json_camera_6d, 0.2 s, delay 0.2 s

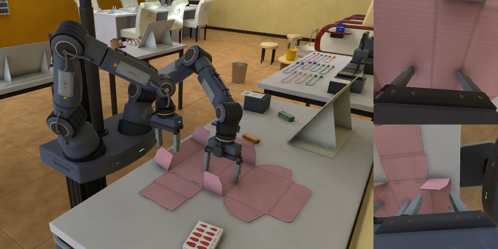R -67 76 1121, 4 91 42, -79 -23 56, 68. L 119 170 1097, -9 94 34, 79 27 -55, 109. Base. Camera 1409, 3 -91 -42
{"right": {"position": [-0.067, 0.076, 1.121], "rotation": [-0.607, 0.353, -0.712, -0.793, -0.227, 0.565], "gripper": 0.068}, "left": {"position": [0.119, 0.170, 1.097], "rotation": [0.603, -0.224, 0.766, 0.793, 0.271, -0.545], "gripper": 0.109}, "base": [0.000, 0.000, 0.000]}

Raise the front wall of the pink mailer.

{"right": {"position": [-0.057, 0.096, 1.204], "rotation": [-0.604, 0.394, -0.693, -0.788, -0.164, 0.594], "gripper": 0.056}, "left": {"position": [0.119, 0.181, 1.103], "rotation": [0.607, -0.224, 0.763, 0.793, 0.241, -0.560], "gripper": 0.110}, "base": [0.000, 0.000, 0.000]}
